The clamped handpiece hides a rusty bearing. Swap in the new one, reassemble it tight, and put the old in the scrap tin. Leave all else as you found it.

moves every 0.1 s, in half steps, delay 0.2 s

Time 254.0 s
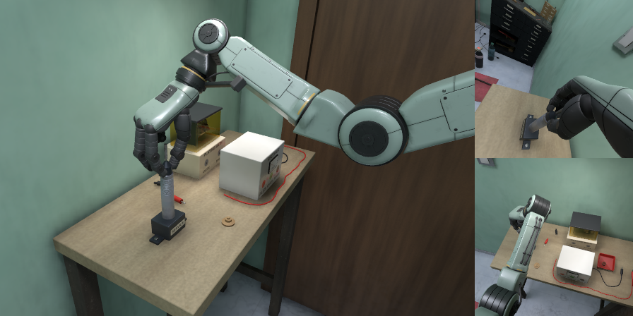C527 R469582395500600500419500442011t515540648i532571649m508570649r487549572e559549375

R500498497500560500500t511523492i497487495m500491496r500501497
R500498497500544500500
Rt513523491r500501498
hold
Rt515523491i496488495m499490495
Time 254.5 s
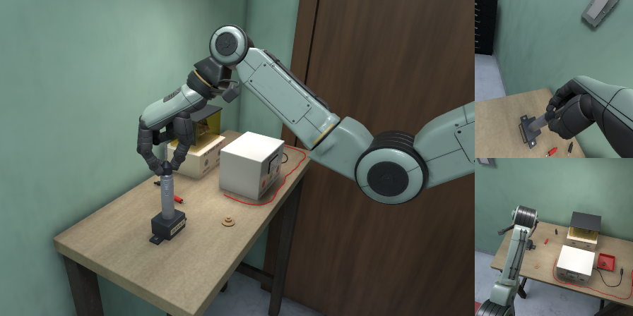C527 R469582395499600500401499487008t513542647i532570649m508568648r487551568e566561367

R499498496500502500500
R499498496501524499500t516523492
R499498496501556499500
R500498497500560500500t518524491i497487495
R499498496500534500500
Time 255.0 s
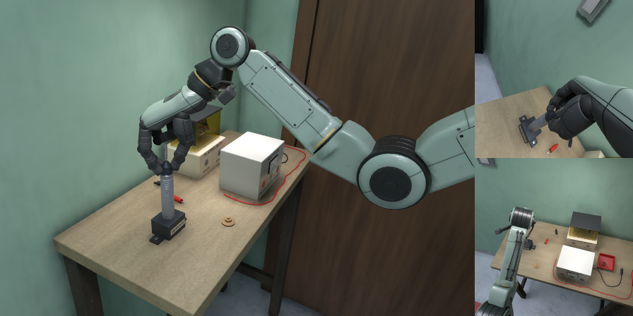C527 R469582395500600500400500500008t513542647i531571649m508567648r487551567e567562365

R499498496
Rt520525491m499491496
hold
Rt512514497i498493498m500495498
Rt501501500i500499500m501500500
